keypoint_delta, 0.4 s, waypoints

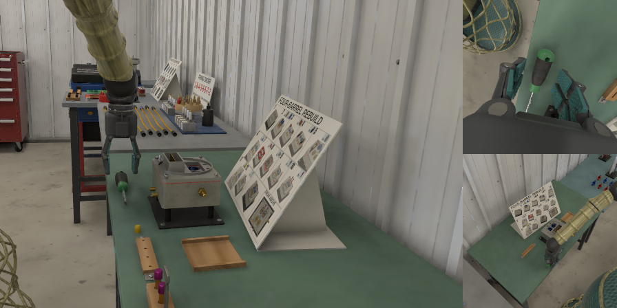R -281 356 1156, 0 100 -1, 95 1 30, 59. Base. Camera 413, 1 26 97, 100 -6 0

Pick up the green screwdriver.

R502537501499501502500501500 B500500500
